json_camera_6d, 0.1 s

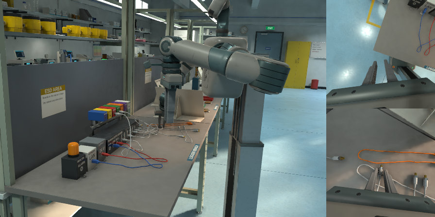R -13 129 2221, -11 78 62, 98 0 18, 23. L 22 37 1068, -4 98 20, -22 -21 95, 27. Base. Camera 1405, 4 -98 -21
{"right": {"position": [-0.013, 0.129, 2.221], "rotation": [-0.141, -0.627, 0.767, 0.984, -0.003, 0.178], "gripper": 0.023}, "left": {"position": [0.022, 0.037, 1.068], "rotation": [-0.974, 0.012, -0.225, -0.222, -0.207, 0.953], "gripper": 0.027}, "base": [0.000, 0.000, 0.000]}

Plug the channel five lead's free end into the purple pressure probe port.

{"right": {"position": [-0.013, 0.129, 2.221], "rotation": [-0.142, -0.626, 0.766, 0.984, -0.003, 0.179], "gripper": 0.000}, "left": {"position": [0.021, 0.037, 1.068], "rotation": [-0.974, 0.012, -0.225, -0.223, -0.206, 0.953], "gripper": 0.027}, "base": [0.000, 0.000, 0.000]}
